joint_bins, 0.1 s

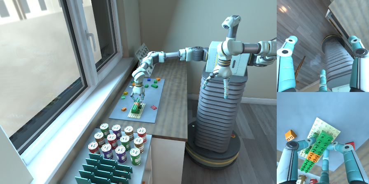R joints 85 71 -92 76 -125 101 54, 470 -573 71, 0 -7 -100, -18 98 -7, 26, tips 0 -31 146, 7 14 141, -6 14 140. L joints 118 6 -99 72 -100 115 -63, 512 -17 319, 0 0 -100, 0 -100 0, 142, tips 0 82 147, 71 -41 147, -71 -41 147. Torso joints 312. Base. Camera 1468 -19 841, -75 -42 -51, -45 89 -7

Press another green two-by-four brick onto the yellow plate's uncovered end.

128 128 128 128 128 128 128 48 128 127 128 129 129 128 127 129 128 128 128 128 129 128 128 128 255 128 128 128 128 128 128 128 128 128 128 128 128 128
